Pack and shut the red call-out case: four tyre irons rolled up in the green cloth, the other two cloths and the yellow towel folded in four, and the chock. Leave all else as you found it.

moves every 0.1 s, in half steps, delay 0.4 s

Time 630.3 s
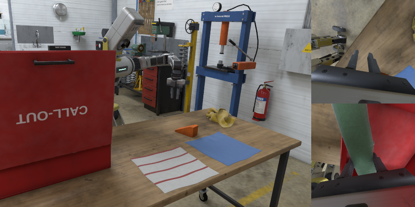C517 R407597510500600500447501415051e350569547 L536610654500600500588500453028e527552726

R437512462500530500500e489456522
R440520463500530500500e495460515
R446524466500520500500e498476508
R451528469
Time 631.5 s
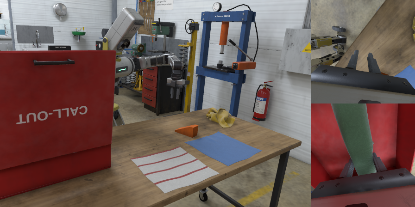C517 R372612487500600500418500443051e346556554 L536610654500600500588500453028e527553726

R493508496
hold
hold
hold
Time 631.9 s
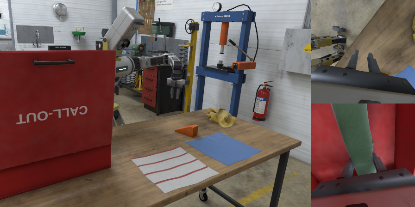C517 R366623483500600500418500443051e347560552 L536610654500600500588500453028e527552726

hold
R502492502
hold
hold
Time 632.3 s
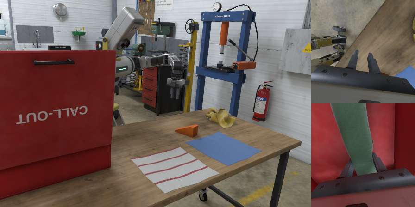C517 R365624482500600500418499443051e347560552 L536610654500600500588500453028e527552726

hold
R503504503
R505514503
R505522503
R502522500
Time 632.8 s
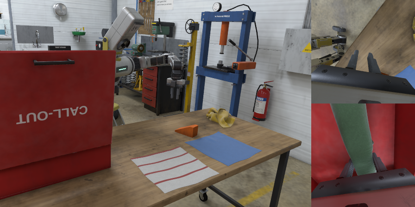C517 R365624482500600500418499443051e347560552 L536610654500600500588500453028e527552726

R493518496
R484512490
R482508488
R482506488
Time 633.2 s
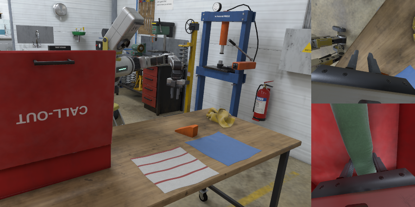C517 R366629483499600500418499443051e347560551 L536610654500600500588500453028e527552726

R480506488
R481506486
R481506486
R481506486
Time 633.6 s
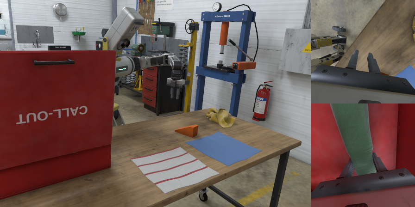C517 R363632481500600500418499443051e348561550 L536610654500600500588500453028e527552726

R480506488
R482506488
R486506491e506512493
R489508494
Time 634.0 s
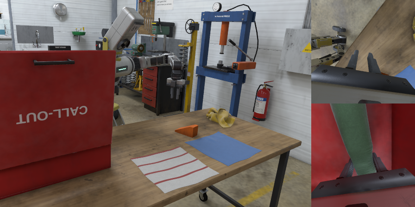C517 R358635477500600500418499443051e350562547 L536610654500600500588500453028e527552726

R491508494
R493508494
R497504497
hold
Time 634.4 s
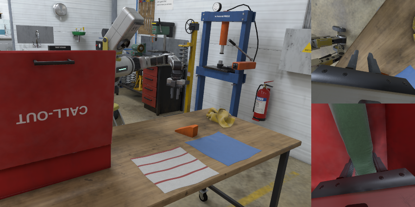C517 R355638475500600500418499443051e351565545 L536610654500600500588500453028e527552726

hold
hold
hold
hold
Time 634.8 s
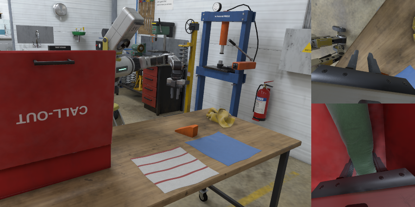C517 R354639474499600499418499443051e352565544 L536610654500600500588500453028e527552726

R500500500500500498515
R500498500
hold
R500496502
R500490502
R500478500
R502462500
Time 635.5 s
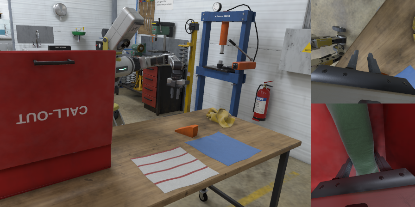C517 R354639474500600500418500443066e352565544 L536610654500600500588500453028e527552726

R503448503
R507442506
R514440509500500500505e491484514
R523436515e488488520
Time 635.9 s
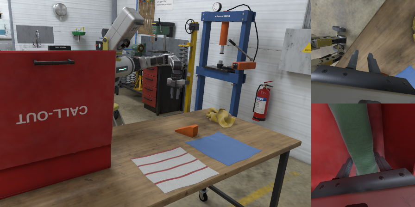C517 R354636474500600500418500443066e352564545 L536610654500600500588500453028e527552726

R532430523500500500508
R537428526
R539432529502500500503
R537438526
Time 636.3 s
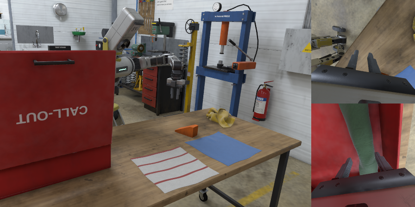C517 R356623476500600499418500443071e350560547 L536610654500600500588500453028e527553726

R532448521
R523464515
R514476509e500500500
R505488505
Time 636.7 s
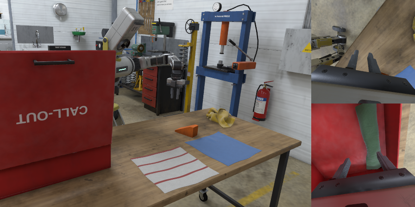C517 R364608482500600500418499443079e347556552 L536610654500600500588500453028e527553726

hold
hold
hold
hold
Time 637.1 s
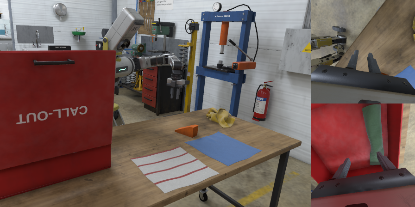C517 R368600485500600500418500443079e347554553 L536610654500600500588500453028e527553726

hold
R500502498
R500504498
hold
R500500500
hold
R502500500
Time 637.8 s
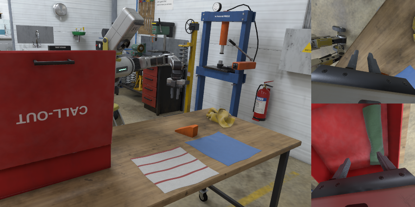C517 R368601484500600500418500443079e347554553 L536610654500600500588500453028e527553726

R509500506
R522500513498498500500
R541498521
R557498529498498498500
R572500536498498498500e497506503
R579500541498498498500e500508498
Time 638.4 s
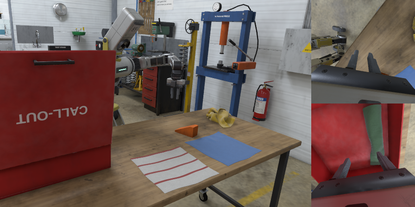C517 R369601485500600500418500443079e347554553 L536610654500600500588500453028e527553726

R583500542498498498500e501506496
R583498542498498498500
R583498542499498496500
R583500544499498496500
